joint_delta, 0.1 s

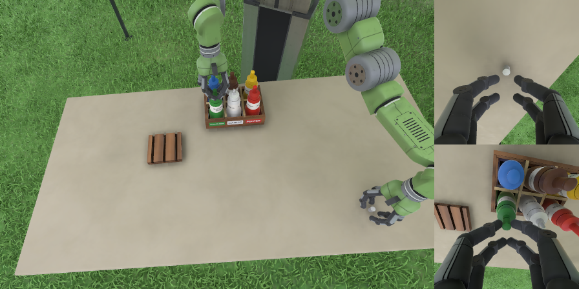R joints -26 -37 62 97 127 143 20, 373 -38 945, 16 14 -98, -65 76 0, 12, tips 18 -14 146, 18 15 146, -18 7 147, -18 -7 147. L joints 48 28 22 39 158 107 -32, 477 565 808, 16 -13 -98, 63 77 0, 24, tips 19 20 147, 18 -20 146, -18 -20 147, -18 20 147. Torso joints 742. Base. Camera 841 251 1595, -40 -26 -88, -46 88 -5

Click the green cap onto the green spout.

R500501501499499501499504t500497500i500501500m500501500r500499500 L500500500500500500500501t500500500i500501500m500500500r500500500 B500500500
